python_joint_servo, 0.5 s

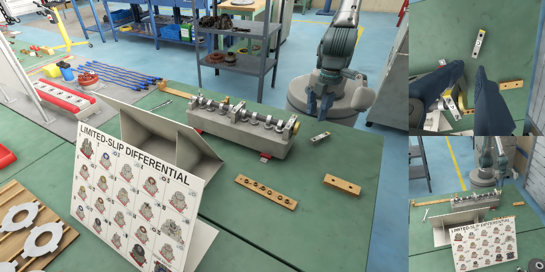R joints -6 2 131 3 44 32, 391 47 133, 3 4 -100, 47 88 5, 27. Torso joints 83. Base. Camera 1151 114 633, -61 -46 -64, -56 83 -7
arm.servo_j([-0.106, 0.040, 2.295, 0.048, 0.768, 0.560])
arm.gripper.move(0.027)
torso.move(0.083)
base.move(0.000, 0.000, 0.000)

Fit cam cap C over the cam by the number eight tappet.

arm.servo_j([-0.139, 0.215, 2.394, 0.082, 0.495, 0.573])
